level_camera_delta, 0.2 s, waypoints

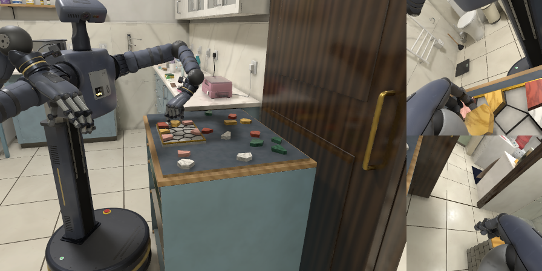R -331 235 680, 0 100 0, 96 0 -27, 96, tips 15 -12 123, 21 106 124, 4 106 125, -13 107 122, -28 104 102. L -126 410 1239, -2 100 -1, 81 2 59, 26, tips 15 -18 124, 16 -72 125, 6 -45 62, -10 -43 55, -22 -42 51. Base. Camera 1334, 0 36 93, 100 -1 0

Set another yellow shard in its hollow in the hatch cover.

R500501500 L512508464499434499485t501488498i501512497m500501500r500500500l500500500 B500500500
